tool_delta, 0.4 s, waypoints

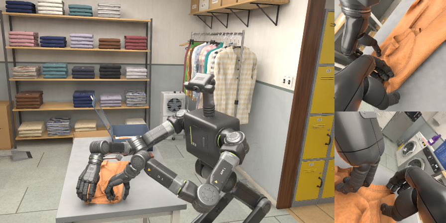R -311 690 1091, -9 98 -16, -8 -16 -98, 36, tips 15 22 124, 21 72 125, 4 72 126, -13 73 121, -28 75 109. L -190 694 1108, 0 100 0, 99 0 -17, 36, tips 15 -21 124, 21 -72 125, 4 -72 125, -13 -72 122, -28 -74 109. Base. Camera 713, 1 26 97, 100 -4 0

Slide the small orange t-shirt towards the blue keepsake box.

R501500503500500500501t500500500i500500500m500500500r500500500l500500500 L500500502500500500499t500500500i499499500m500499500r500500500l500500500 B500500500
